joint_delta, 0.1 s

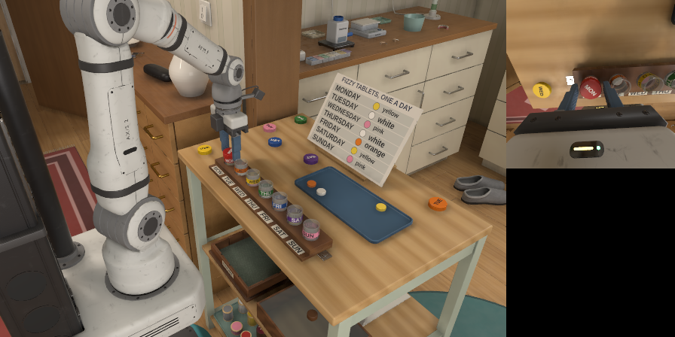R joints -23 -1 128 0 52 23, 381 139 56, 0 0 -100, 0 -100 0, 47. Torso joints 319. Base. Camera -87 -713 627, 45 71 -54, 84 -54 -2

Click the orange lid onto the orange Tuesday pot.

R500497497500506500508 B500500500
